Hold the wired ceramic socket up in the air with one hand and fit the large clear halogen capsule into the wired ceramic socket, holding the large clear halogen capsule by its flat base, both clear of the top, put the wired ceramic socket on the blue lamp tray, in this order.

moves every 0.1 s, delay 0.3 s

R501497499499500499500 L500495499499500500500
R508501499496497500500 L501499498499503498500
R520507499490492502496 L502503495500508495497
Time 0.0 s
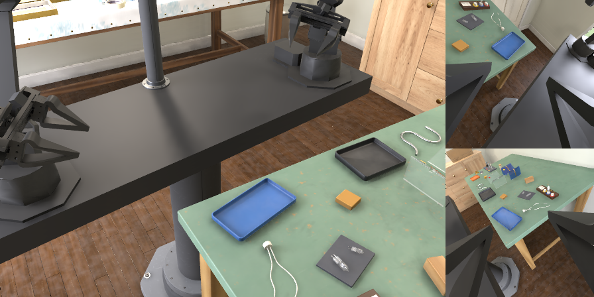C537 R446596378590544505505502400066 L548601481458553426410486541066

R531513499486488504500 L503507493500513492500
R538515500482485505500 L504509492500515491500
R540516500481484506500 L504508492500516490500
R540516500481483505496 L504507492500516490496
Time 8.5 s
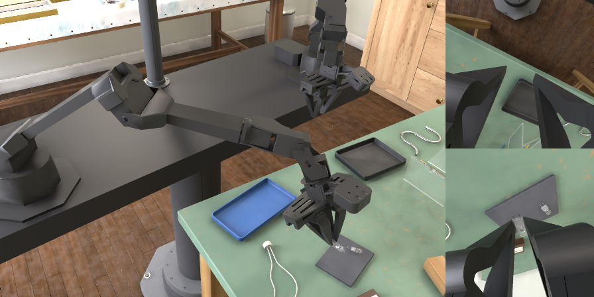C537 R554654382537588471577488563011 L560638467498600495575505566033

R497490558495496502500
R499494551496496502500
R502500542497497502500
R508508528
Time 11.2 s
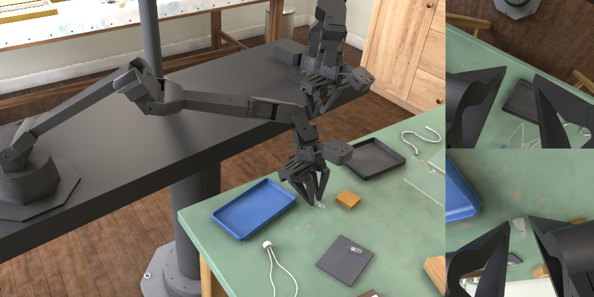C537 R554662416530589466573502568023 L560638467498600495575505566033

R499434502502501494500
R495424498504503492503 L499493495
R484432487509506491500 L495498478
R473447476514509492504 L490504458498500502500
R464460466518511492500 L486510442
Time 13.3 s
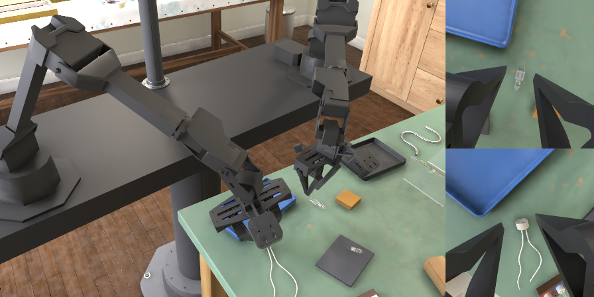C537 R521657386529595507590470531038 L551657417492599493574511566033

hold
R508498494 L504501497
R511503492499501497493 L506508497498500501494
R512506491 L507511496
R511505491499501497490 L507509494499500500493
R510502493 L505505493
R509500494 L503501492
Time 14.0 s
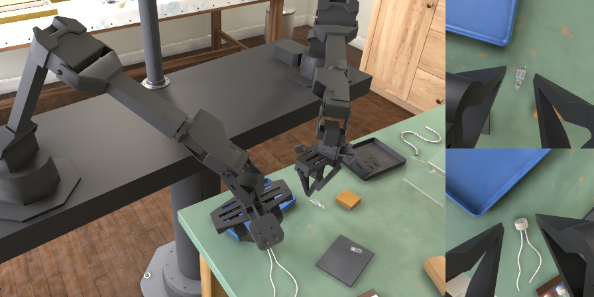C537 R522659385529595507590470531036 L551658416492599492575512566029

R508497495500500498500 L502496493
hold
hold
hold
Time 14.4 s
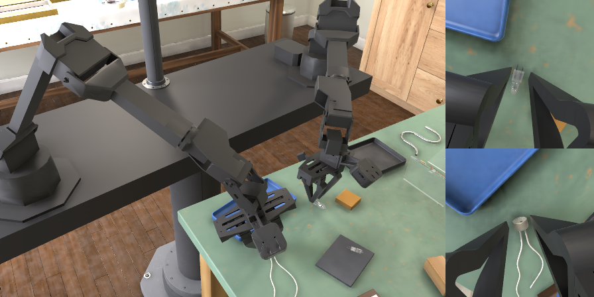C537 R523662384530595507590470531026 L553663415492599493574511566022

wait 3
R505495497 L502493494
R506496497499500498495 L502494493498500501496
hold
L502493494
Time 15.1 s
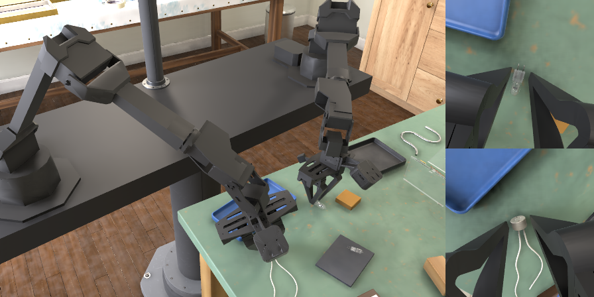C537 R524663383530595507590470531026 L553663415492599493574511566022

hold
R506494497499500497478
hold
hold
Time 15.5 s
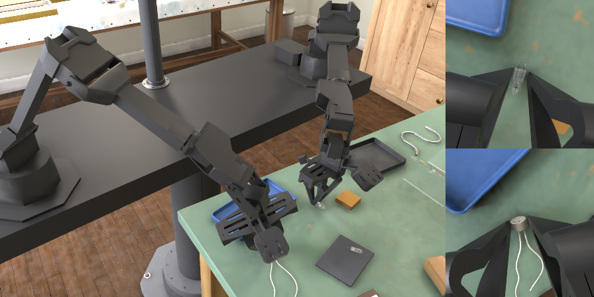C537 R524663383530595507590470531021 L553664415491599493574511566018

R504494498500500498500
hold
hold
hold
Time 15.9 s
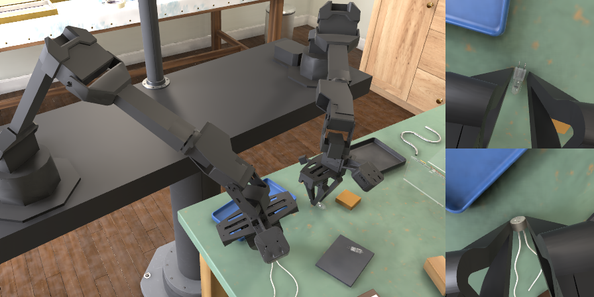C537 R524663383530595507590469531016 L553664415491599493574511566018

hold
hold
L500492496498500500482
hold
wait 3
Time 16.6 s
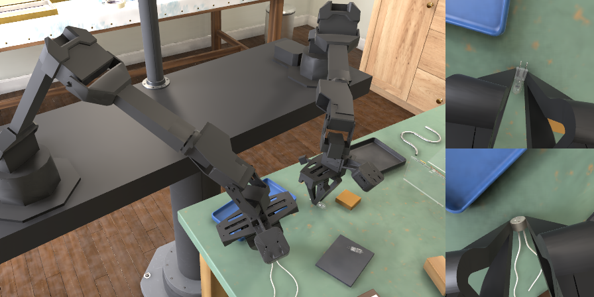C537 R524663383530595507590469531016 L553664415491599493574511566011

hold
R502473498499501497500 L501469498496500500500
R501452498499501495500 L502447499494500501500
R503436501503503493500 L501430500490503501500
R507425504508505491500 L500416498484507501500
R510431508514507490500 L498416497479511500500
R512440511518509490500 L497422496476514500500
R513447512520510489500 L495426496474515500500
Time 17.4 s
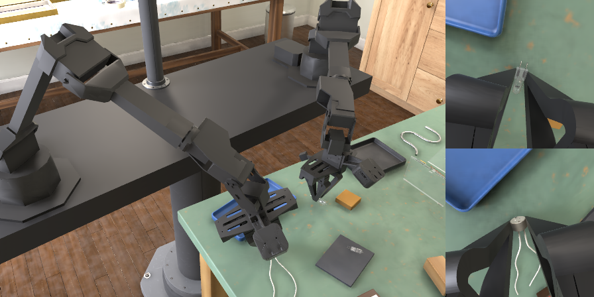C537 R524659384530595508590469530016 L554660416492599493575511565011

R513449512521511489500 L494429496474515500500
R514449512521511490500 L496430496473514501500
R514450512521510490500 L497432497474514501500
R512453514521510490500 L498435497474514500500
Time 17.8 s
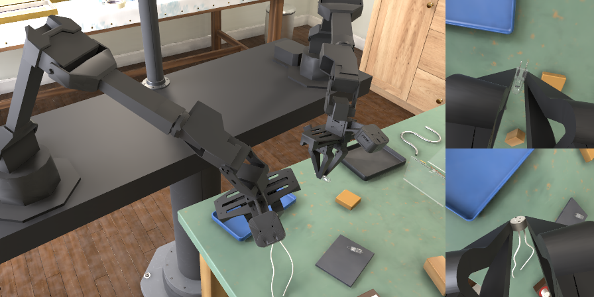C537 R525647388537590524591460513016 L554642416490596475584522550011

R510456515521510491500 L498437498474514500500
R509458515521511491500 L498440498473514500500
R509461515522511492500 L498443499474514501500
R509471514522510493500 L498446499474514501500
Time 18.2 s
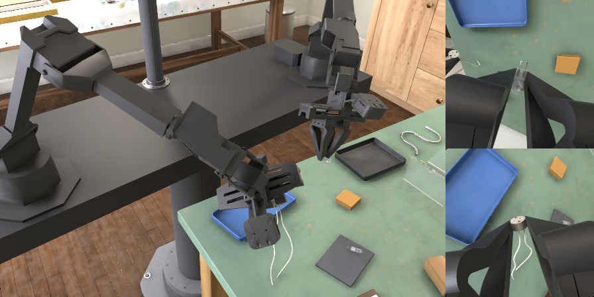C537 R527641392543582538589455495016 L552632415485590459590530532011

R509480514523510494500 L499450500474514500500
R509484514523510495500 L499453500474513500500
R510486515523510495500 L499456501474513500500
R510487517523510495500 L499459501475512501500
